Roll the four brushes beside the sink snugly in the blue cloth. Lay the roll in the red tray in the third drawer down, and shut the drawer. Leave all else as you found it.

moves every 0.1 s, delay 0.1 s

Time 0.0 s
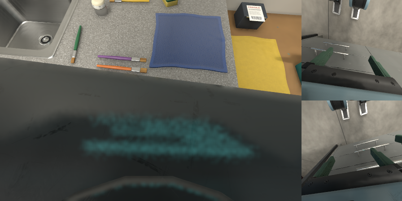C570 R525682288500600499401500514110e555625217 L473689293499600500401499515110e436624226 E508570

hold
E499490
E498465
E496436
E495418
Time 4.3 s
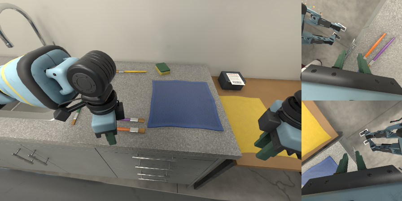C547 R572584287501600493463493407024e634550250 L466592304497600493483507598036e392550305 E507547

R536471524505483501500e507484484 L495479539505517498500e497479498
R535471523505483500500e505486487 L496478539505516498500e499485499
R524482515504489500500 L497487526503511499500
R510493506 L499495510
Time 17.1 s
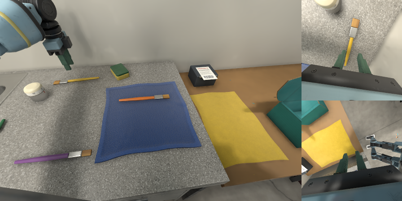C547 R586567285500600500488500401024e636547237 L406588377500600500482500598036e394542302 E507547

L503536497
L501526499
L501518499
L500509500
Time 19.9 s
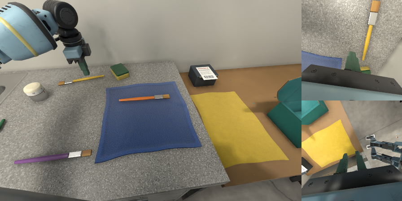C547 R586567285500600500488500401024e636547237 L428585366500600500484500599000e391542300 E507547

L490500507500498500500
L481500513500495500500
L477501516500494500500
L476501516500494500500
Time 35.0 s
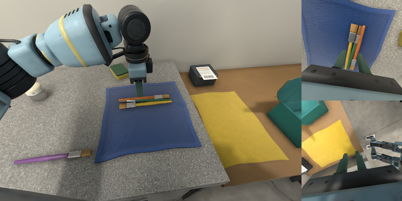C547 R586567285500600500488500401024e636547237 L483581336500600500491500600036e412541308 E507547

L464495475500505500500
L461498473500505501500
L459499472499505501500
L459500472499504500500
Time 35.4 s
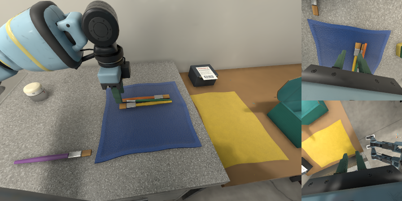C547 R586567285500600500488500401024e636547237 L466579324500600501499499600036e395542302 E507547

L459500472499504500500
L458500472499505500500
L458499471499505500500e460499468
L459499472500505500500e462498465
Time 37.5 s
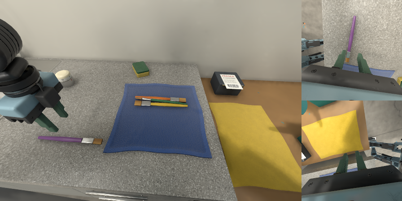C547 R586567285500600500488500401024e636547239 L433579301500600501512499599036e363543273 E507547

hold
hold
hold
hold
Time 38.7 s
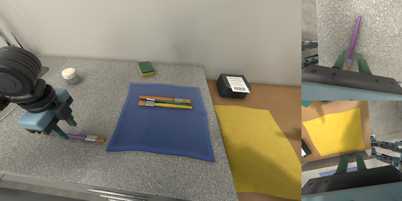C547 R586567285500600500488500401024e636547237 L433596302500600500512500599036e362549273 E507547

L500519500
L500510500
hold
hold
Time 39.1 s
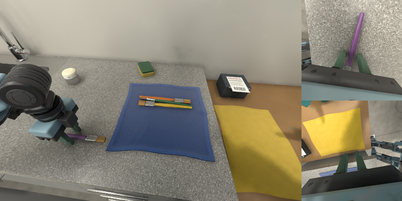C547 R586567285500600500488500401024e636547237 L433601302500600500512500599036e362551273 E507547

L501499500500500500464
hold
L500500500
hold
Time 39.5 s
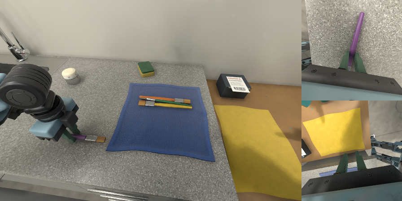C547 R586567285500600500488500401024e636547237 L433601302500600500512500599014e362551273 E507547

hold
hold
L500487500
L502474501
L513466507e511485517
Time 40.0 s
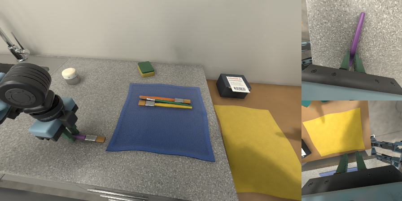C547 R586567285500600500488500401024e637547237 L433597302500600500512500599014e363549273 E507547

L525465513e522486530
L533476516e529491535
L537489518
L541497521
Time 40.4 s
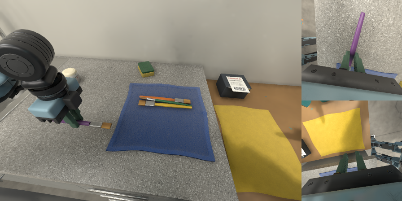C547 R586567285500600500488500401024e636547237 L444585308500600500512500599014e374545287 E507547

L545500523
L547500524
L547500524
L546500523e546495523
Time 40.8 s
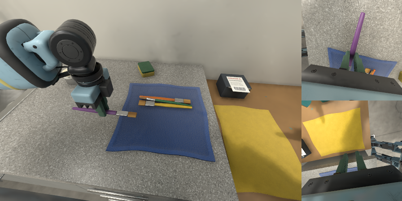C547 R586567285500600500488500401024e636547237 L464585318500600499512501599014e394545301 E507547

L546500523
L547500524
L547501524
L546500524
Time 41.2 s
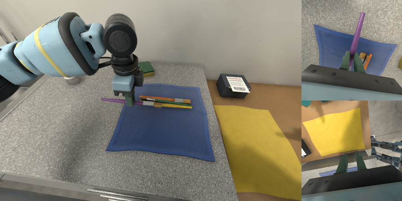C547 R586567285500600500488500401024e636547237 L484585328500600499512501599014e415544309 E507547

L545501523
L544505523
L541510522e544499500
L529517516
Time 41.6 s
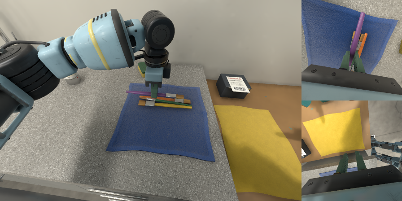C547 R586567285500600500488500401024e636547237 L504586338500600499512501599014e436543310 E507547

L516521509
L505520504
L500516502
L499509501
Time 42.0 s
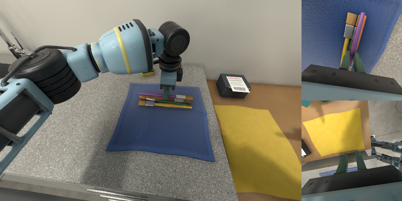C547 R586567285500600500488500401024e636547237 L510594341500600500512500599014e441547310 E507547

L500504500500500500510
L500500500500500500507
hold
hold
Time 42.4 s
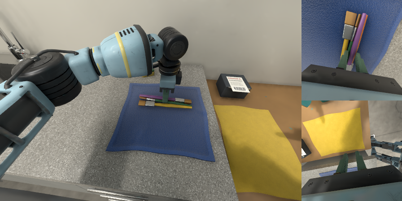C547 R586567285500600500488500401024e636547237 L510596341500600500512500599021e440547310 E507547

hold
hold
R490501519e494497518 L500494501
R481503537e486490535 L499487501500500500503
R477503546e483484538 L497485503
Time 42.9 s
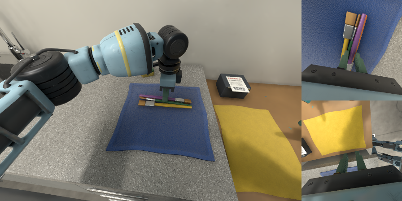C547 R582568293500600499488499401024e633545245 L510593342500600500512500599024e440546310 E507547

R477503545e482480534 L494487505
R477502544e480478532 L489487510
R477503545e478484532 L484490515
R477503545e474485533 L482492518
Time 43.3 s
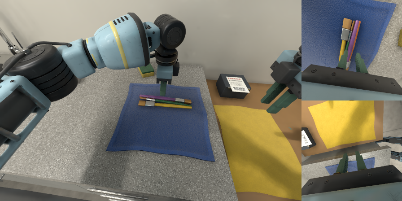C547 R573569312500600499487499401024e625537260 L506588346500600500512500599024e438543310 E507547

R477503545e472489532 L481495518
R477502545e469493532 L481495518
R477504545501499501500 L482499517
R477503545 L482500518
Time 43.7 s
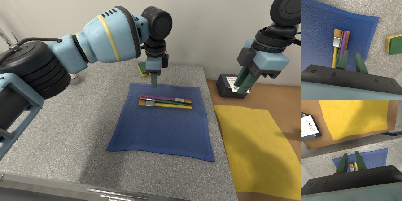C547 R563571331500600499488499401024e611534274 L498587354500600500512500599024e435542310 E507547

R478504545 L481500519
R478504544 L480500519
R478506542 L480500519
R480512539 L480500519
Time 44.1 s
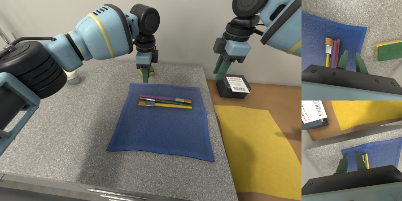C547 R553572350500600499488499401024e593534286 L489587362500600500512500599024e433542310 E507547

R483519534 L481500519
R487531527 L481500519
R490538519 L482500517
R495527511 L489500511
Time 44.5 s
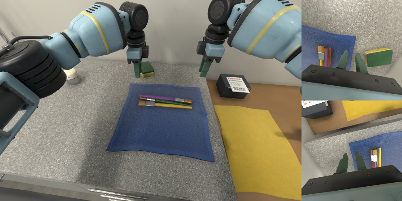C547 R547584362500600499488499401024e579539292 L481587370500600499512500599024e433542310 E507547

hold
R500500500
L500500499
R500502500e501497500 L499502499
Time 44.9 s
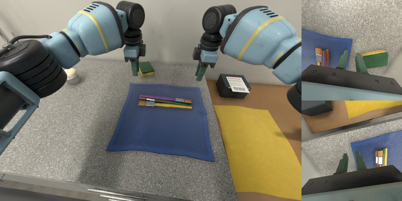C547 R547586363500600500488500401024e577541292 L480586371500600500512500599024e433542311 E507547

R499508499 L498508498
R498514498 L497514497
R498518497 L496517496
R499517497 L496518496e489507500
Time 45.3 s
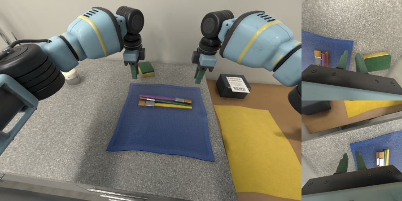C547 R546592362500600500488500401024e579542292 L478591370500600500512500599024e430545310 E507547

R500518497 L497519497
R500518498 L498517498
R499516500 L499515499
R499513500 L500512500
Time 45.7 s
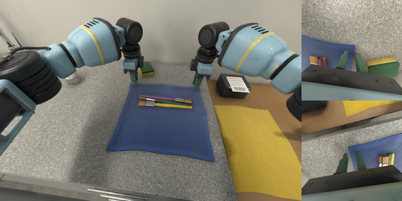C547 R546599361500600500488500401024e580546292 L477599369500600500512500599024e427548310 E507547

L500507500
R500502500 L500502500
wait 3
L500501500
L500502500
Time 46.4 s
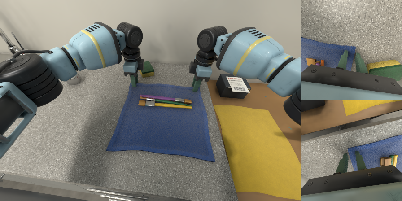C547 R546600361500600500488500401024e580547292 L478601369500600500512500599024e428549310 E507547

L500503501
hold
R500503500
R500503500500500500476 L500503500500500500476
hold
